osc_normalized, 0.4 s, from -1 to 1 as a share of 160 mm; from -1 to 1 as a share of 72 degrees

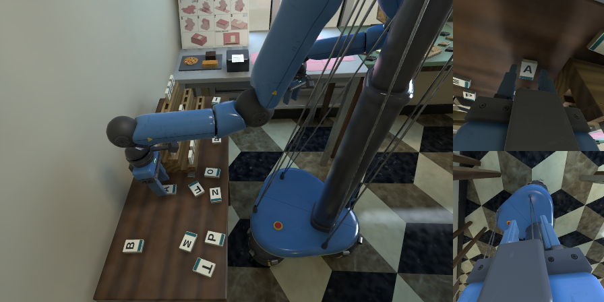R 186 -205 804, 7 1 -100, -48 -87 -4, 44. L 411 466 886, -15 -8 -99, 45 -89 0, 44. Base. Camera 26 763 1489, 32 -60 -73, -91 -42 -5

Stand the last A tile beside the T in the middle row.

[0.000, 0.000, 0.000, 0.000, 0.000, 0.000, 0.07, -0.003, -0.002, -0.115, -0.001, 0.001, 0.003, 0.07, 0.000, 0.000, 0.000]
